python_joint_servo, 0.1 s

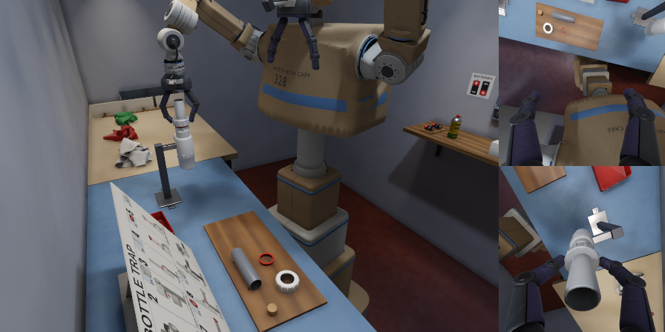R joints 132 20 -127 100 -63 34 -156, 401 -217 276, 0 -1 -100, 79 -62 0, 49, tips 0 -33 146, 0 33 146. L joints 157 13 -100 101 -84 64 -94, 255 127 471, 0 0 -100, 0 -100 0, 126, tips 0 75 146, 0 -74 147. Torso joints 601. Base. Camera 839 672 592, -56 -69 -46, -77 64 -3
right.servo_j([2.305, 0.343, -2.224, 1.754, -1.092, 0.599, -2.719])
right.gripper.move(0.049)
right.move_thumb(0.000, -0.033, 0.146)
right.move_index(0.000, 0.033, 0.146)
left.servo_j([2.734, 0.222, -1.742, 1.762, -1.471, 1.124, -1.646])
left.gripper.move(0.126)
left.move_thumb(0.000, 0.075, 0.146)
left.move_index(0.000, -0.074, 0.147)
torso.move(0.601)
base.move(0.000, 0.000, 0.000)

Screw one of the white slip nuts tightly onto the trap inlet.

right.servo_j([2.283, 0.347, -2.232, 1.768, -1.071, 0.568, -2.752])
right.gripper.move(0.034)
right.move_thumb(0.000, -0.011, 0.140)
right.move_index(0.000, 0.002, 0.137)
left.servo_j([2.735, 0.222, -1.741, 1.763, -1.471, 1.124, -1.645])
